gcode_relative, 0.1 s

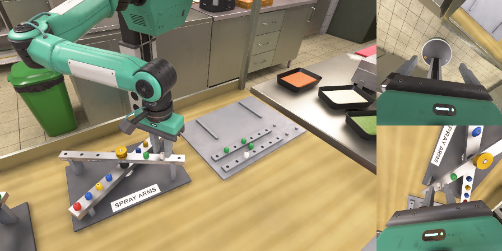R 541 -595 114, 1 0 -100, -99 -12 -1, 26. L 370 26 353, 1 0 -100, 0 -100 0, 110. Base. Camera 823 -899 549, -42 64 -65, 83 56 1

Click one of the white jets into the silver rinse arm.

T1 G91 G1 X0.6 Y-0.5 Z1.6
